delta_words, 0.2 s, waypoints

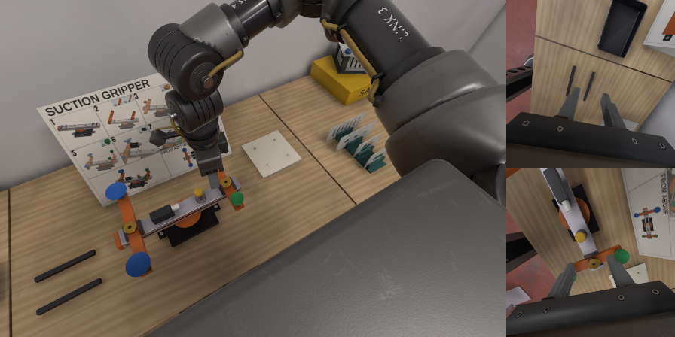R -99 485 317, -1 100 0, -33 -1 94, 59. L -534 443 93, 0 100 0, -57 0 82, 40. Base. Head -30 56. Camera 1522, 0 83 56, 100 0 0

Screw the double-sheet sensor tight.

R right 43 up 19 away 31 tipright 1 open 11 L right 1 away 1 tipaway 0 B500500500 E501500
